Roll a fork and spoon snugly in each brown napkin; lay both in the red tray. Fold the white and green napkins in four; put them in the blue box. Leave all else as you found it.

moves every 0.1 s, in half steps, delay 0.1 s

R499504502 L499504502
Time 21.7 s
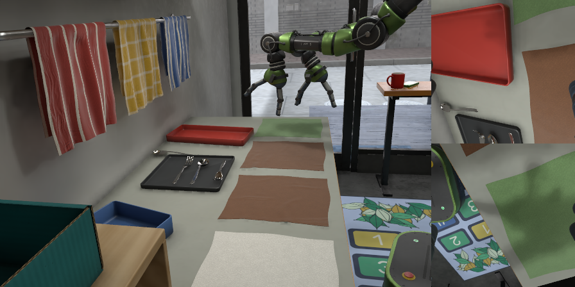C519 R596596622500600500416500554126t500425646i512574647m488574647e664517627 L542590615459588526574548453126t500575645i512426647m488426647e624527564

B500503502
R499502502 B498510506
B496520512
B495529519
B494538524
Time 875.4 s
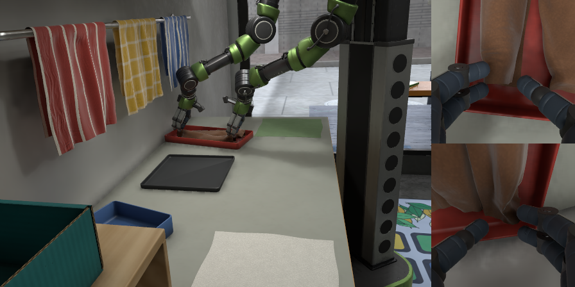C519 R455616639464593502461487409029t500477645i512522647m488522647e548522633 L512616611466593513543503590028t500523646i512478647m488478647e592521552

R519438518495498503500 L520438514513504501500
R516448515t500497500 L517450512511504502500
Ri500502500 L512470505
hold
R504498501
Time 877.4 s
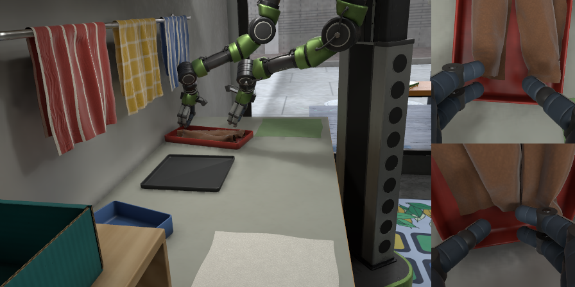C519 R461617649475597494460484410024t500479645i512520646m488520646e549522637 L514606613466592520545497589036t500527646i512474647m488474647e599524547

R506512501t500499500i500501500m500501500
Rt500498501i500501501m500501501
Ri500502501m500502501
hold
hold
R506506501
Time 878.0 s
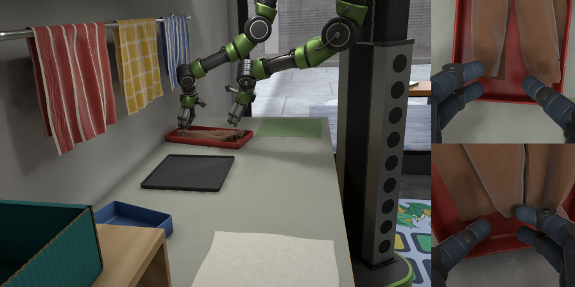C519 R461620649478597493459484410024t500479646i512520647m488520647e546521638 L514606613466592520545497589036t500527646i512474647m488474647e599524547

R507514503
R507518503
R507518503
R506516501
R506514501
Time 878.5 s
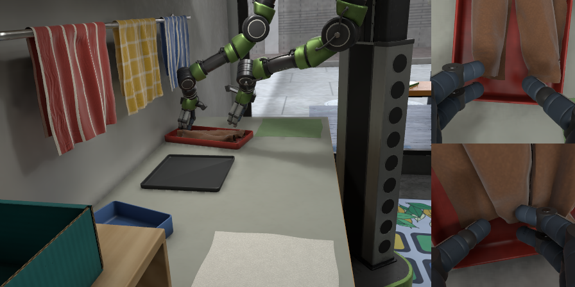C519 R461623649478597493459484410024t500479646i512520647m488520647e544520638 L514606613466592520545497589036t500527646i512474647m488474647e599524547

R508510500
R508508500
hold
R506500501t500504500i500496500m500496500
Rt500505500i500495500m500495500
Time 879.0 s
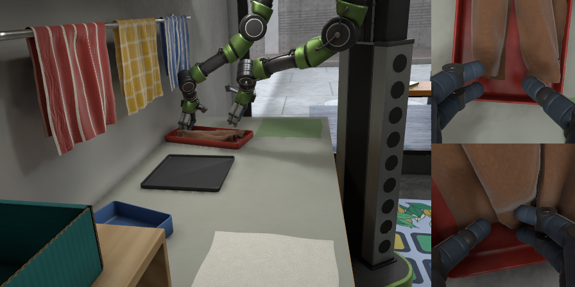C519 R461626650478597493459484410024t500479646i512520647m488520647e541519638 L514606613466592520545497589036t500527646i512474647m488474647e599524547

R507498503502500500500t500505500m500495500
R509498504t500505500i500495500m500495500
R510498506t500505500i500495500m500495500
Rt500505500i500495500m500495500
R510496506t500505500i500495500m500495500
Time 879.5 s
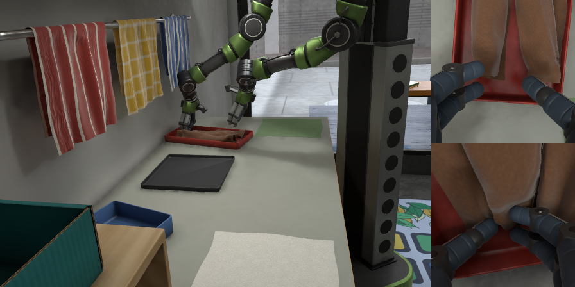C519 R461626650478597494459485410009t500487645i512514647m488513647e541519638 L514606613466592520545497589036t500527646i512474647m488474647e599524547

R512496505502500500500t500505500i500495500m500494500
R512496505t500505500i500495500m500494500
R510498506t500505500i500495500m500494500
R509498504t500505500i500494500m500494500
R509498504t500506499i500498499m500493499
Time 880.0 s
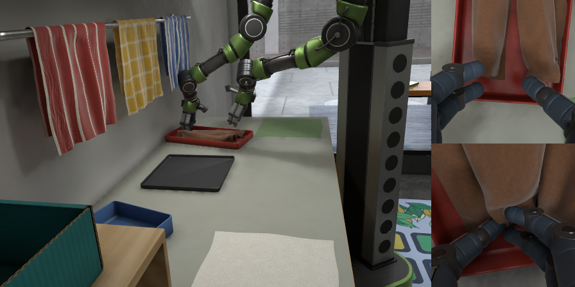C519 R462626651479598494459486410000t500492646i512510647m488506647e541519638 L514606613466592520545497589036t500527646i512474647m488474647e599524547

Rt500503499i500497499m500497499
Rt500507497i500494498m500495498
Rt500510495i500490496m500493496
Rt500512494i500489496m500491496
Rt500511495
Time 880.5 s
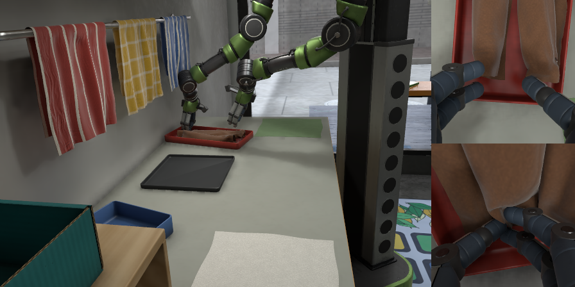C519 R462626652479598494459486410000t500495646i512509647m488502647e541519639 L514606613466592520545497589036t500527646i512474647m488474647e599524547

hold
hold
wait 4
R509492502504502499500
R509488504
R510482506506502499500
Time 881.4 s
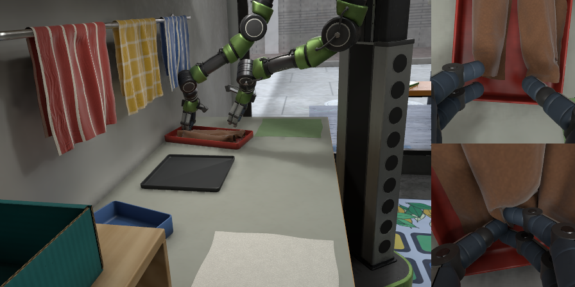C519 R462626652479598495458487410000t500496645i512509647m488502647e541519639 L514606613466592520545497589036t500527646i512474647m488474647e599524547

R508480506506500499500
R510482508507500496500
R511486510507500496500
R511488510507502496500
R511488510508502498500
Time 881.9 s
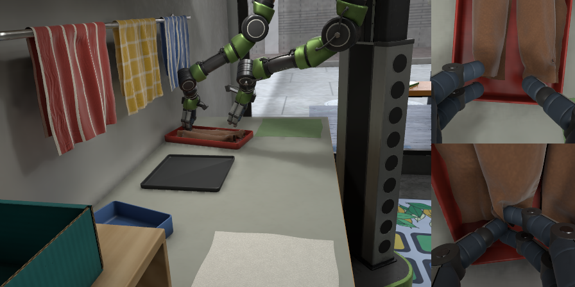C519 R463623654481598500458492410000t500496645i512508647m488502647e543520638 L514606613466592520545497589036t500527646i512474647m488474647e599524547

R511488512508502498500
R513490511507502496500
R513492511507502496500
R511494512509502496500
R511496512511502495500
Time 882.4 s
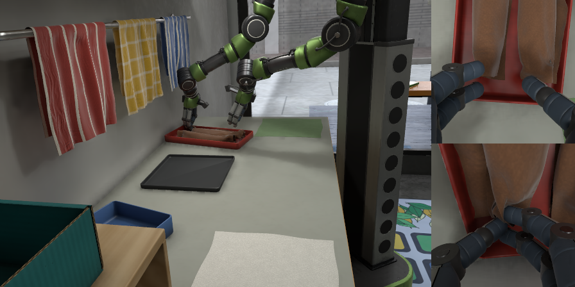C519 R464622656484599505456497410000t500496645i512508647m488502647e543520638 L514606613466592520545497589036t500527646i512474647m488474647e599524547

R511496512511502495500
hold
R509496504
hold
hold
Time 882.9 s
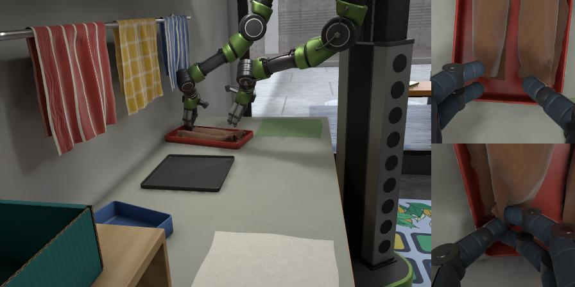C519 R465622658486598511455503411000t500496645i512508647m488502647e541519638 L514606613466592520545497589036t500527646i512474647m488474647e599524547

hold
hold
hold
hold
hold
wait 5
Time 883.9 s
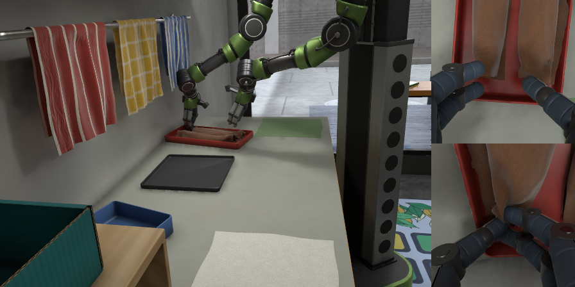C519 R465622658486598511455503411000t500496645i512508647m488502647e541519638 L514606613466592520545497589036t500527646i512474647m488474647e599524547

L509510510
L513518522502500501500
L518526531505502503500
L520528534505502503500
L520528534505502503500
L520528532505500503500
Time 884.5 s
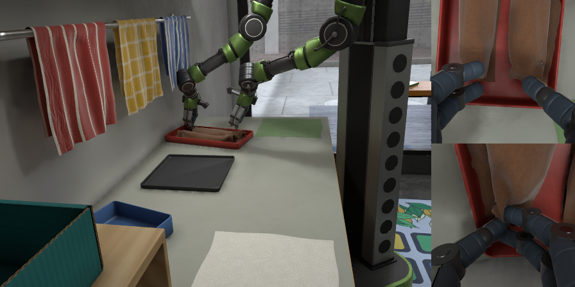C519 R465622658486598511455503411000t500496645i512508647m488502647e541519638 L516610618466591522546496589036t500527646i512474647m488474647e598524549

L520528532505502503500
L518526533505502503500
L516528525
L511528514
L508528506
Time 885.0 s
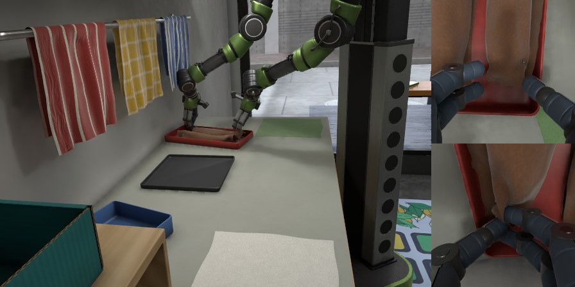C519 R465622658486598511455503411000t500496645i512508647m488502647e541519638 L519616624464590525547494588036t500527646i512474647m488474647e595522553

L509526502
L508522500
L508516498
L508514498
L506512499
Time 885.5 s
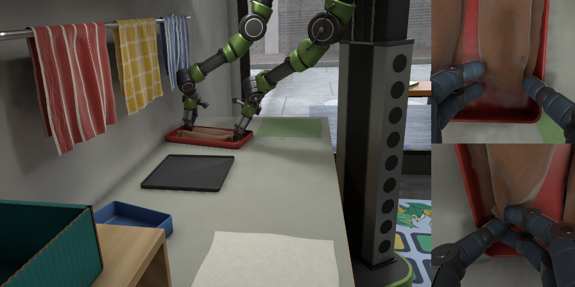C519 R465622658486598511455503411000t500496645i512508647m488502647e541519638 L520622626464590526547494588036t500527646i512474647m488474647e591520556

L506512499
L505512497
hold
Lt500496500i500505500m500505500
L507498496t500495500
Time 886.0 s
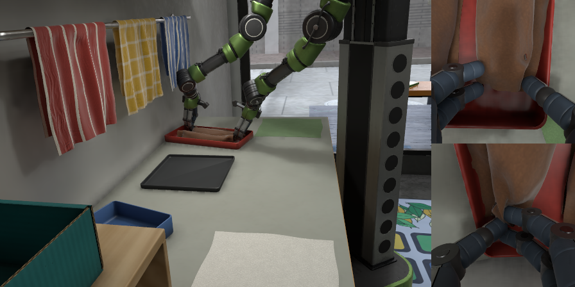C519 R465622658486598511455503411000t500496645i512508647m488502647e541519638 L520625626464590526547493588036t500527646i512474647m488474647e588518559

L508498498t500495500i500505500m500505500
L508498500498500500500t500495500i500505500m500505500
Lt500495500i500505500m500505500
L511496502498498500500t500495500i500505500m500505500
Lt500495500i500506500m500505500
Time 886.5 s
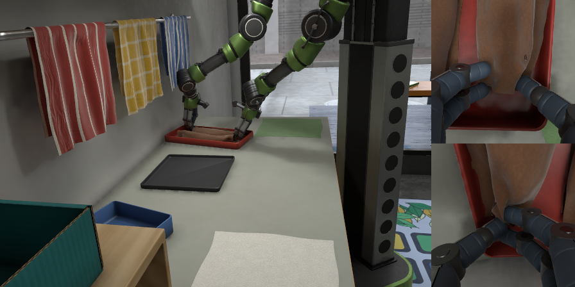C519 R465622658486598511455503411000t500496645i512508647m488502647e541519638 L520625626464590525547494588023t500520646i512481647m488480647e587518560

L510496500t500495500i500506500m500505500
L508496500499500502500t500495500i500506500m500505500
Lt500495500i500506500m500505500
L508496500t500495500i500506500m500505500
L508496500498498500500t500495500i500506500m500505500
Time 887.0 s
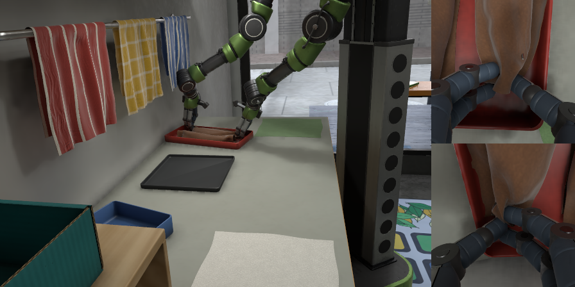C519 R465622658486598511455503411000t500496645i512508647m488502647e541519638 L520625627463590524546495588009t500513646i512488647m488487646e588518560

L508496500t500495500i500506500m500505500
L508496500t500495500i500506499m500505500
L508496500t500495500i500507499m500505500
Lt500494500m500505500
L506496499t500494499m500505500
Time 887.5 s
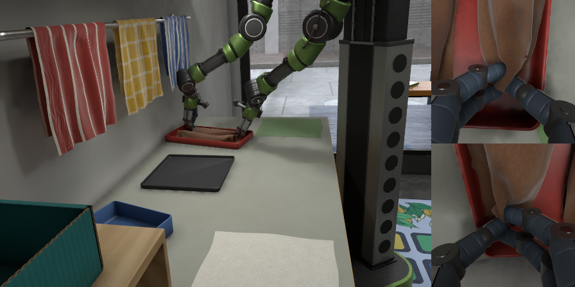C519 R465622658486598511455503411000t500496645i512508647m488502647e541519638 L521625627463590523545496589000t500507646i512494647m488493647e588518560

Lt500498499i500503499m500505500
Lt500494497i500507497m500502499
Lt500490496i500510496m500504498
Lt500487494i500512495m500506496
Lt500487494m500507497
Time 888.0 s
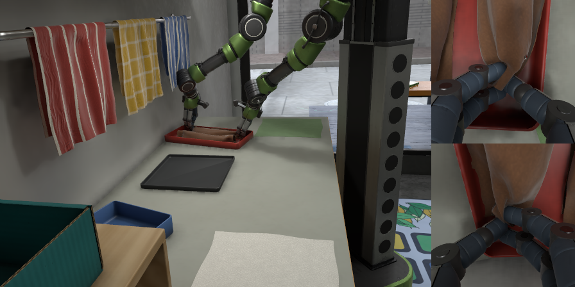C519 R465622658486598511455503411000t500496645i512508647m488502647e541519638 L521625627463590523546496589000t500506647i512494648m488497646e588518560

Lt500489495m500505498
Lt500492496i500509496m500503499
Lt500493497i500508497m500502499
R506494501 L508492498498500500500
R507492503498500500500 L509486502496498501500
R507490503497498503500 L509482504494498501500
R509488502495498503500 L509478504494498499500
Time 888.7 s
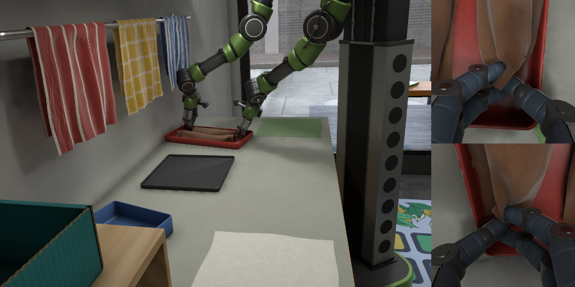C519 R465621658486598510455503411000t500496645i512508647m488502647e541519638 L521624628463590522545497589000t500505646i512494648m488497646e589518560

R509488504 L509480504494498499500
R510490506 L510482508
R508492506498500500500 L511486510
R506492507 L511486510
R508492508 L511488510
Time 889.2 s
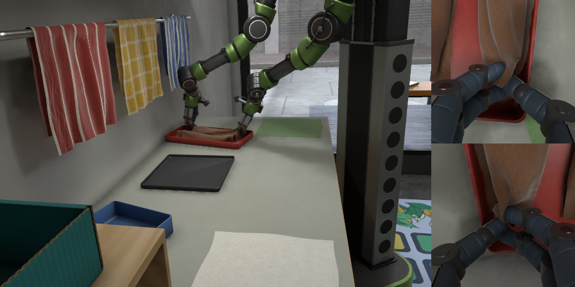C519 R466620659485599508456500410000t500496645i512508647m488502647e545520638 L522621629463591518544500590000t500505646i512494648m488497646e592520559

R510492508 L511488510
R510494506502500500500 L508492508502500501500
R506498501504500499500 L507498503
R505502497508502498500 L506502499504502499500
R503504495507502496500 L503506497505502497500
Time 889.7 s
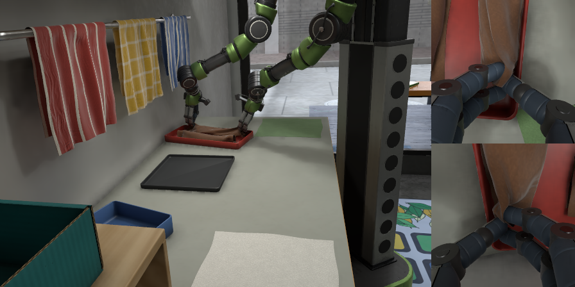C519 R466619661485599508456501410000t500496645i512508647m488502647e546521639 L523620631462591519544500590000t500505646i512494648m488497646e593520559

R503504495507502496500 L503504495
hold
hold
hold
hold
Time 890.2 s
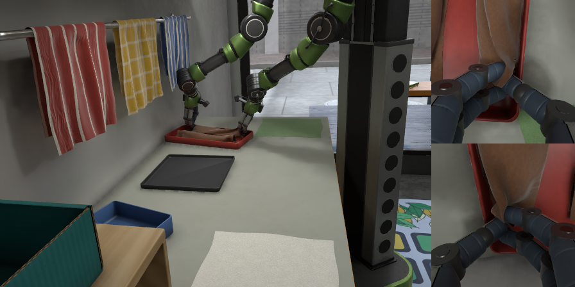C519 R466621660487598512455505411000t500496645i512508647m488502647e542519638 L523621631464591522545497589000t500505646i512494648m488497646e592520559

hold
hold
hold
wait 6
R505498497 L503500497500502500500
R505500495502500500500 L503502495502502500500
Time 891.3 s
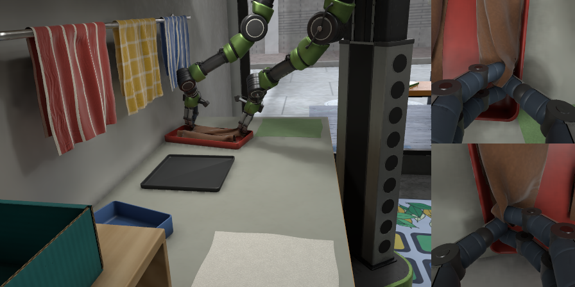C519 R466620660487598512455505411000t500496645i512508647m488502647e542519638 L523621631464591521545497589000t500505646i512494648m488497646e592520559

R504502493 L503504493
R504502493502500500500 L504504493502502500500
R504500493502500500500t500506497i500493498m500497498 L504502493t500496497i500505497m500500499
R504498493t500500499i500497499m500502499 L503498493t500499499i500502498m500498500
R504496493t500491500i500505500m500511500 L502496491t500508499i500493498m500490500
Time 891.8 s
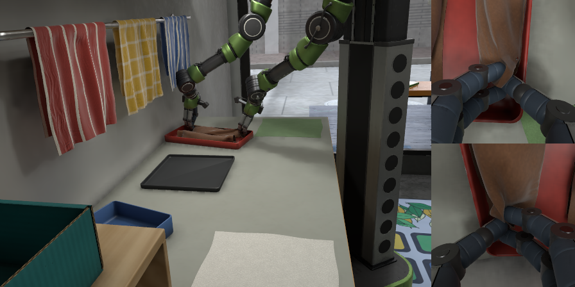C519 R466622659488598514455507411000t500496645i512508647m488502647e539518637 L523622630465591523546495589000t500506646i512494648m488497646e591519560

R504494493t500495500i500500499m500505500 L502496491t500503500i500498499m500496501
R504494493t500487500i500509499m500512500 L502498491t500512500i500489499m500489501
R504492493t500496500i500503500m500504500 L502498491t500504500i500496500m500497500
R504492493t500491500i500509500m500510500 L502498491t500509500i500491500m500491500
R507494494t500495500 L502496491
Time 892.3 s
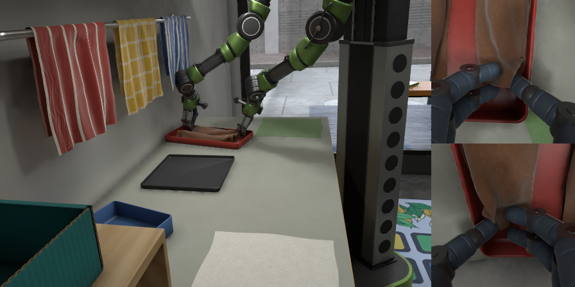C519 R465622658488598514455507411008t500486645i512511646m488511646e538517637 L522622629465591523546495589007t500513646i512488647m488489647e591519559

R507494496 L503496493t500505500m500494500
R508492498
R506486499 L503490497
R506478499499500502500t500499500i500501500 L503482497t500501500i500499500m500499500
R506472499497500503500 L503474497m500499500
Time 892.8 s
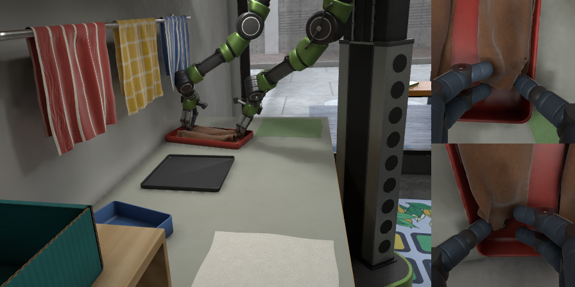C519 R464621657488598514455507411022t500480645i512519646m488519646e538517636 L521622628465591523546495589021t500520646i512481647m488481647e591520558

R508470500i500501500m500501500 L503470497499498502500t500501500i500499500m500499500
R506468501496500501500 L504470499
R506470499495500503500t500498500i500502500m500502500 L505472497496500501500t500502500i500498500m500498500
R509468496491502506500 L505468495496502499500
R517466492488504509500t500497500i500503500m500503500 L506464490493504496500t500503500i500497500m500497500
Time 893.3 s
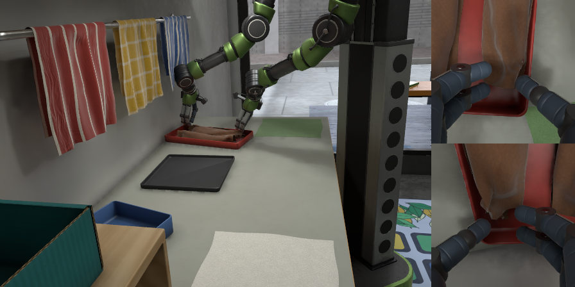C519 R464616657487598511455504411024t500479645i512520646m488520646e544520637 L521617628464591522546497589024t500521646i512480647m488480647e595522555

R522462491486506511500m500502500 L507460486489506496500
R526460490485506514500t500498500i500503500m500503500 L507458486489508496500t500503500i500497500m500497500
R526460490485506514500 L509460486488508495500
R526462490486506511500t500499500 L507462486488508495500
R519474492490506509500 L506474490
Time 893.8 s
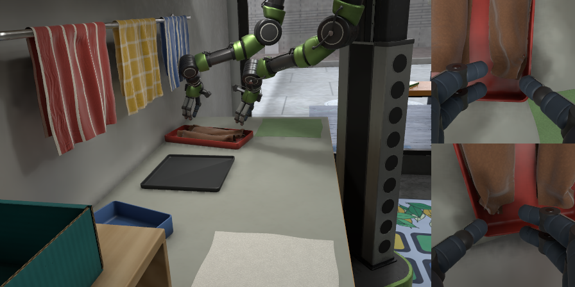C519 R468608655479598503452492413031t500476646i512523646m488523647e557525638 L522609626467593518549501587031t500525646i512477647m488477647e598523553

L503486495
hold
R504498499
hold
hold
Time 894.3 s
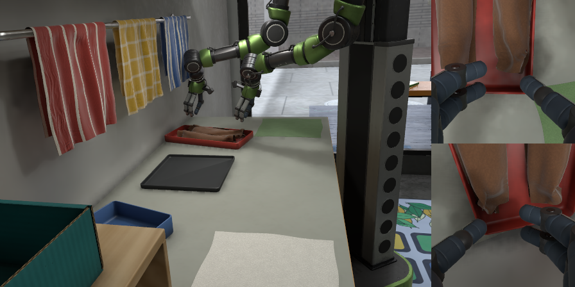C519 R469605653475597499450486414032t500475646i512524646m488524647e562526638 L522605624469594515551503586032t500525646i512476647m488476647e599523552

hold
hold
L506500501
hold
hold
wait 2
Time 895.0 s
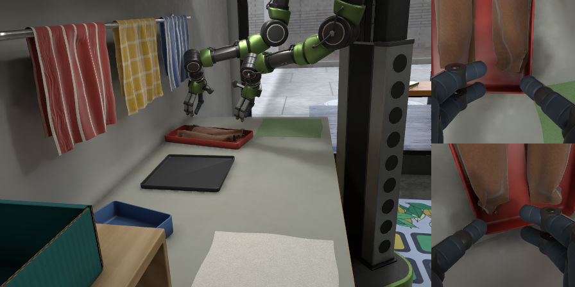C519 R470605653475597499450486414032t500475646i512524646m488524647e562526638 L523605625469594515551503586032t500525646i512476647m488476647e599523552

hold
hold
B499500498
B493501490
B484502476
B474504460
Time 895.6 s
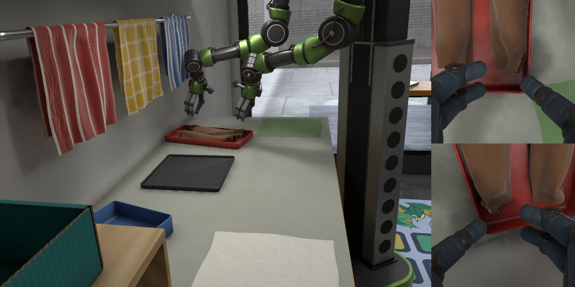C519 R471605655476597499449487415032t500475646i512524646m488524647e563526639 L524605626470594516552503585032t500525646i512476647m488476647e599523553

B466505448
B460506439
B456507432
B455508429
B456508431
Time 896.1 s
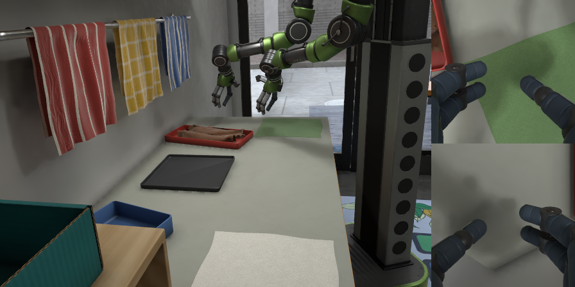C519 R507605688476597504433486427032t500475646i512524646m488524647e593526653 L552605648473594521569503573032t500525646i512476647m488476647e611523561

B459508436
B464507444
B471505455
B479501467
B489498482
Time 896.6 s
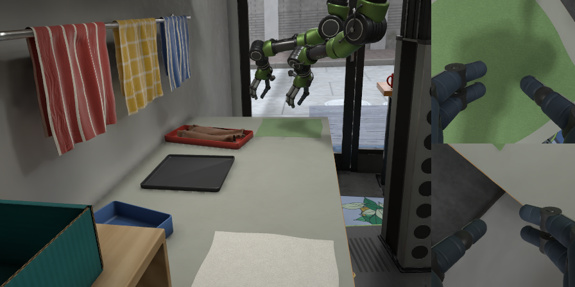C519 R549605712477597509419486443032t500475646i512524646m488524647e627526660 L585605664478594526582503557032t500525646i512476647m488476647e624523566

B496495489
B495488481
B491479465
B485471450
B480468440
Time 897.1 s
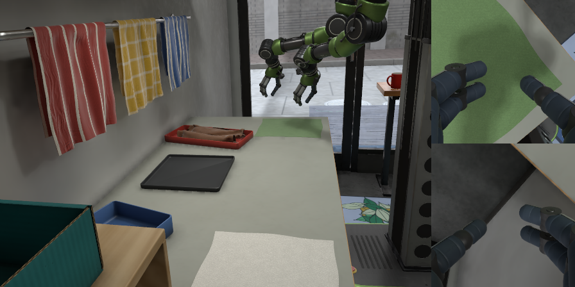C519 R566605726479597512414487451032t500475646i512524646m488524647e637525668 L597605674482594529588502548032t500525646i512476647m488476647e626523574

B478466436
R501504504 B481467440
B485471449
B490479462
B496489479
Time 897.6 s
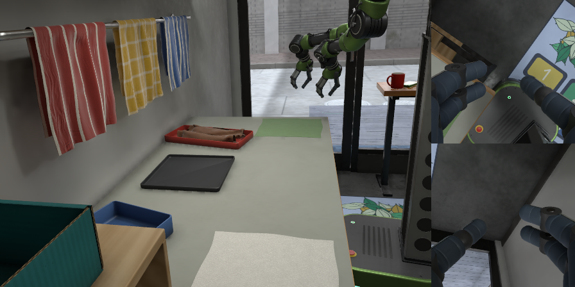C519 R610605760480597515406486470032t500475646i512524646m488524647e665525690 L630605702487594532596504529032t500526646i512476647m488476647e635522601

hold
hold
hold
hold
hold
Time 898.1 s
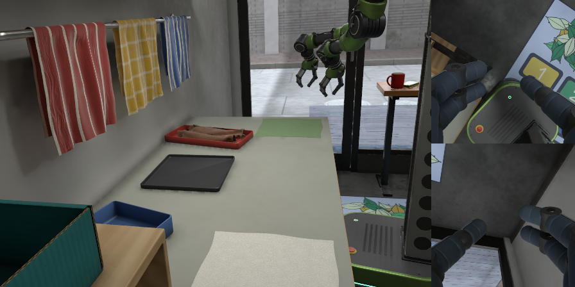C519 R619604765482597517404487475032t500475646i512524646m488524647e670525692 L635605707489594533597503524032t500526646i512476647m488476647e637523605

hold
hold
hold
hold
hold
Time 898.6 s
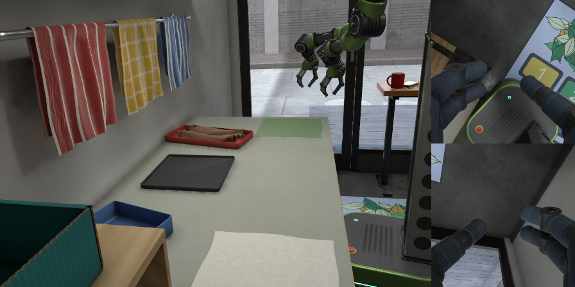C519 R620605766482597517404486476032t500475646i512524646m488524647e670525692 L636605708489594532597503523032t500526646i512476647m488476647e637523605

hold
hold
hold
R501506498 L501506498
R499518496e500518500 L499518496e500518498
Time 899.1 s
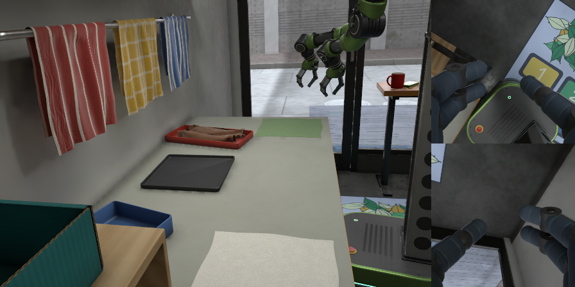C519 R620605766482597517404486475032t500475646i512524646m488524647e670525692 L636605708489594533597503524032t500526646i512476647m488476647e637522605

R499536496e500536500 L499536496e500536500
R500550498e500550500 L500552498e500550500
R502554500e500554500 L502556500e500554500
R502548500e500552500 L502550500e500552498
R501532498e502536500 L502532500e500538498
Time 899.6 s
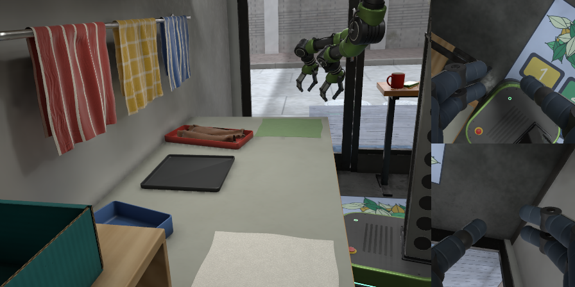C519 R619612766482597517404486475032t500475646i512524646m488524647e670531692 L636612708489594532597503524032t500526646i512476647m488476647e637529605

hold
hold
L501504496
hold
hold
